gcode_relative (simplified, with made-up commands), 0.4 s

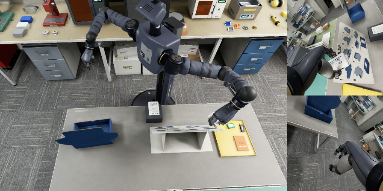R 447 -280 184, 0 0 -100, 87 50 0, 25, tips 15 19 124, 15 75 126, 6 44 74, -10 40 66, -21 39 60. L 104 628 322, -1 1 -100, -100 8 1, 46, tips 15 -16 124, 23 -77 125, 6 -77 125, -10 -43 56, -22 -42 51. Base. Camera 668 736 1186, -32 -45 -83, -81 58 0

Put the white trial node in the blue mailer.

T1 G91 G1 X0.0 Y0.0 Z0.0 A0.0 B0.0 C0.0 S25.3
T2 G91 G1 X101.7 Y-79.0 Z-0.3 A-0.1 B0.0 C-3.7 S31.3
